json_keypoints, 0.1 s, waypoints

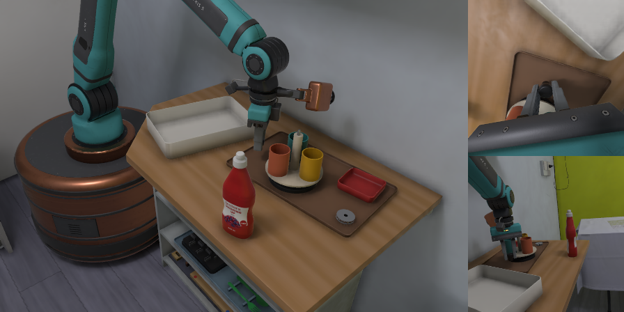R 756 156 736, 0 0 -100, -57 82 0, 24. Camera 1363 -460 1287, -62 54 -57, 65 76 2
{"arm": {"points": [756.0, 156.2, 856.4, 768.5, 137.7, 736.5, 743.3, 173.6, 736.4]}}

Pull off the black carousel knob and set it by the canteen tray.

{"arm": {"points": [753.9, 157.1, 824.4, 764.8, 142.1, 704.5, 743.9, 171.9, 704.4]}}
